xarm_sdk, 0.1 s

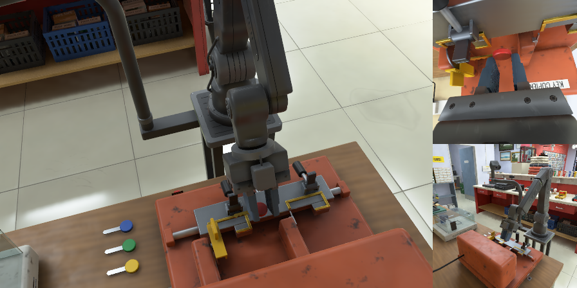R 354 -58 85, 50 -1 -87, 0 100 -1, 24. Camera 677 -194 659, -64 13 -76, 27 96 -6
arm.set_servo_cartesian([354.3, -57.6, 85.5, -179.6, 30.0, -179.8])
arm.set_gripper_position(215)

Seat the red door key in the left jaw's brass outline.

arm.set_servo_cartesian([354.1, -13.5, 86.0, -179.8, 30.0, -180.0])
arm.set_gripper_position(0)
